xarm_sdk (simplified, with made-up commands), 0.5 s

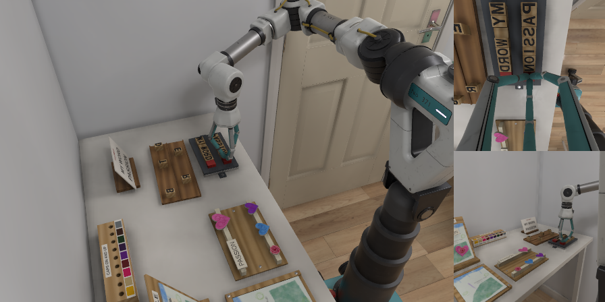R 371 -411 44, 0 -1 -100, -89 46 0, 1, tips 0 -7 199, 6 4 199, -5 4 199. Base. Camera 655 490 892, -23 -72 -66, -95 30 0
arm.set_servo_cartesian([371.3, -410.7, 43.6, -179.9, -0.3, -117.6])
arm.set_gripper_position(5)
arm.move_thumb(0.0, -6.8, 199.4)
arm.move_index(6.4, 3.6, 199.4)
arm.move_middle(-5.5, 3.7, 199.3)
base.move(0.0, 0.0, 0.0)

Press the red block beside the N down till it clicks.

arm.set_servo_cartesian([369.6, -409.9, 25.6, -180.1, -0.4, -117.6])
arm.set_gripper_position(0)
arm.move_thumb(0.0, -5.4, 200.0)
arm.move_index(1.6, 0.9, 199.9)
arm.move_middle(-5.4, 1.8, 200.1)
base.move(-0.1, 0.0, 0.0)
